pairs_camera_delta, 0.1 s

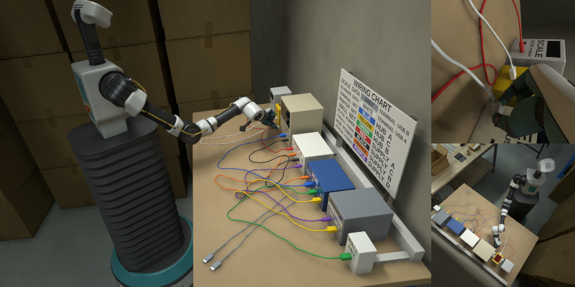R 307 -90 1528, 77 51 38, -7 -53 85, 4, tips 14 34 124, 15 60 126, 6 45 63, -10 43 56, -22 42 51. Base. Camera 1658, -10 -84 -53

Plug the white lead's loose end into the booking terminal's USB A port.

position x=+0 y=+0 z=+0 grip=-4 thumb thumb_x=+3 thumb_y=+15 thumb_z=-5 index index_x=+2 index_y=-16 index_z=-5 middle middle_x=+0 middle_y=+0 middle_z=+0 ring ring_x=+0 ring_y=+0 ring_z=+0 little little_x=+0 little_y=+0 little_z=+0 | base forward=+0 left=+0 turn_left=+0.0
